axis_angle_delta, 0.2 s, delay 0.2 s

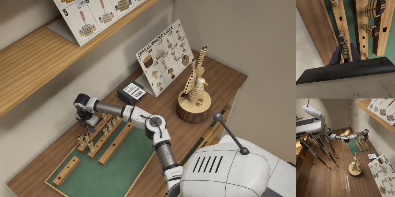R 878 -126 940, 0 0 -100, -99 -11 0, 28. Base. Camera 123 341 2209, 39 -49 -78, -79 -61 -1

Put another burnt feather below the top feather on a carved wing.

position: 0.0 0.0 0.0; gripper: 0.0
base: 0.0 0.0 0.0
